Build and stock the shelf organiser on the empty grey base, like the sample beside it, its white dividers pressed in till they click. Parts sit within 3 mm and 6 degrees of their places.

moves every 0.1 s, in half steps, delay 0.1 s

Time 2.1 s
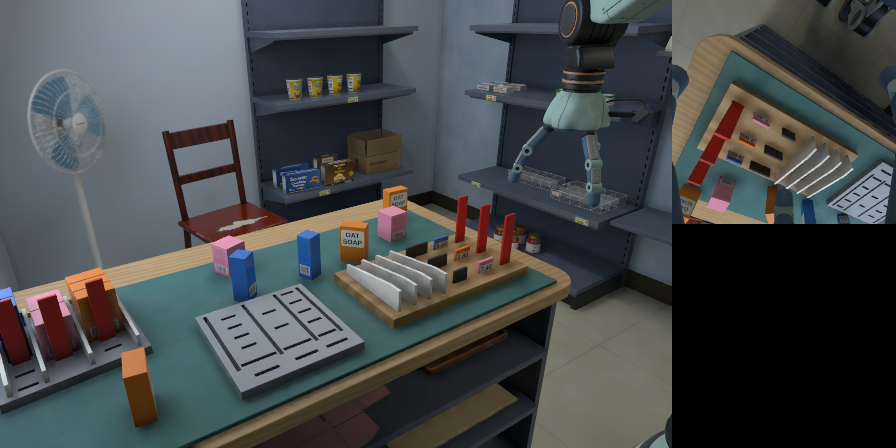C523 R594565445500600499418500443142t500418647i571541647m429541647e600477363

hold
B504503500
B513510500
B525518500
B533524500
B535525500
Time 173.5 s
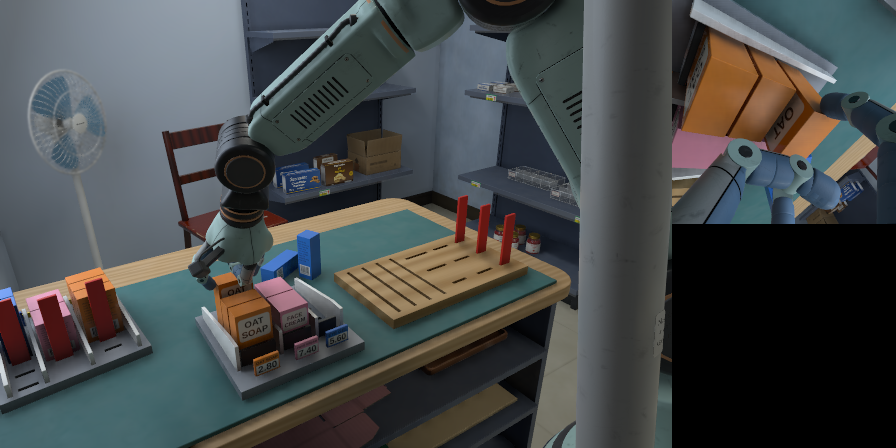C523 R458597418480593532449462577056t500528603i534519648m464519647e542490382

R503522496
R502514498
R500506500
hold
hold
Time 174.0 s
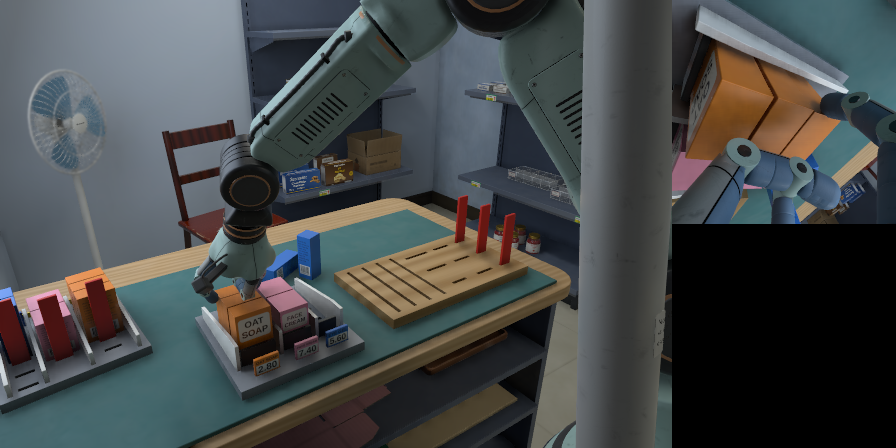C523 R459602417480593532449462577057t500528602i534519648m464519647e540491383

Ri505503500m498501500
Rt500500499i506504501m496502500
Ri506504501m495503500
R500502500i505503500m498502500
Rt500500501i502502499m501500500
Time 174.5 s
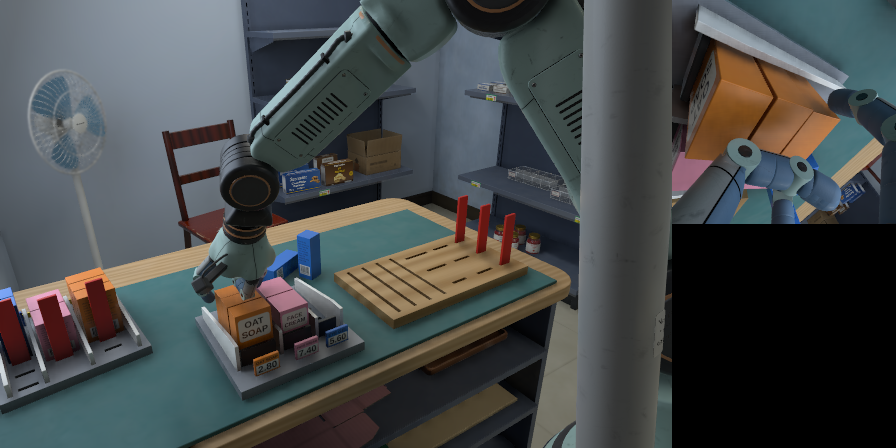C523 R459602417480593532449462578064t500528602i540523649m460522647e539491383

Rt500500501i502501499
Ri501501499
Rm502500499
Rt500500499i500500499m501500499
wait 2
R500488502t500500501
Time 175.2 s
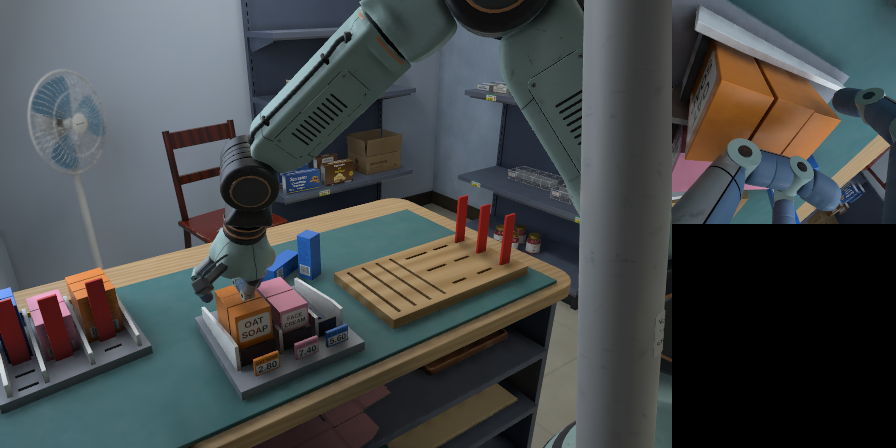C523 R459602417480593532449462578064t500528602i542524647m463521647e539492383

R502476502t500500501
R505466507500496498500
R506460513499490496500
R513462532500474488500
R521470552503456480500
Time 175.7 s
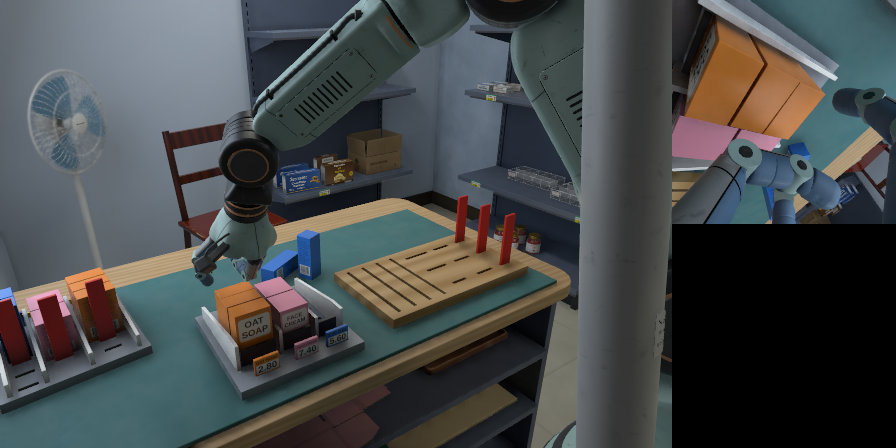C523 R460594420480593530444464574064t500528603i542524647m462521647e543489382

R524482566501444478500
R528490571500440476500
R531494575502436476500
R531496575501434478500
R531496575499434480500
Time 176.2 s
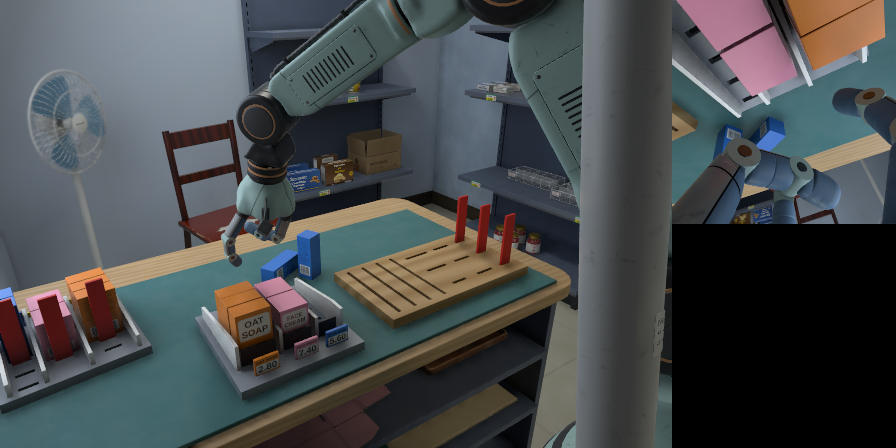C523 R468590438486597521408479532064t500528603i542524647m462521647e546490389

R529496575497434479500
R529498575497434481500
R530498573498434484500
R530498573496432485500
R531498575494432485500
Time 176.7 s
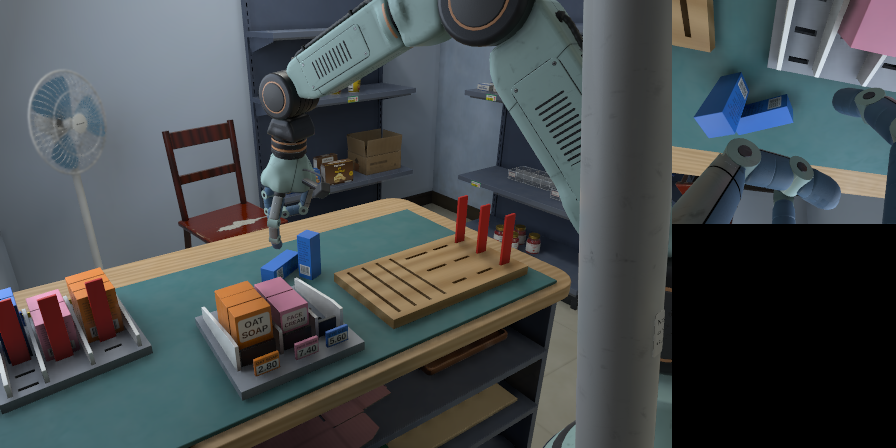C523 R476589458492599511404496471064t500528603i542524647m462521647e544495399

R529500575494432487500
R530504573494434489500
R527514565495442491500
R519522549495454493500
R512524530497472495500
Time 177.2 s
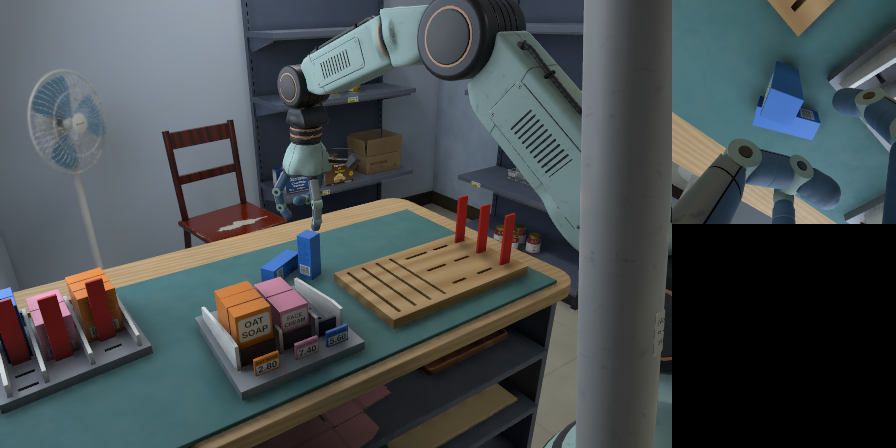C523 R484591477499600501436500423064t500528603i542524647m462521647e541506412

R506522515500486498500
hold
R500504500
hold
hold
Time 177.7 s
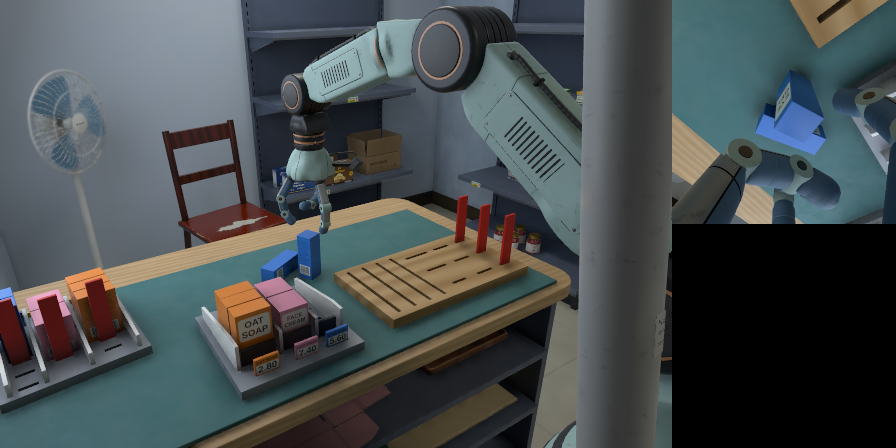C523 R485594480500600500444500417064t500528603i542524647m462521647e540510416

Ri491495500m508496500
Ri487493500
Ri489494500
Rm503498500
hold
hold
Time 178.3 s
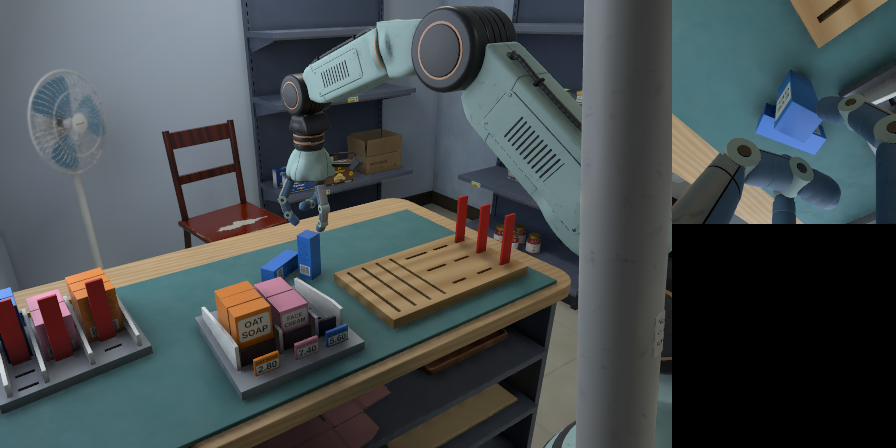C523 R485594480500600500444501417050t500528603i530518647m470517647e540510416

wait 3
R498508498
R498516498
R498526498
R498532500
R498528500t500500499
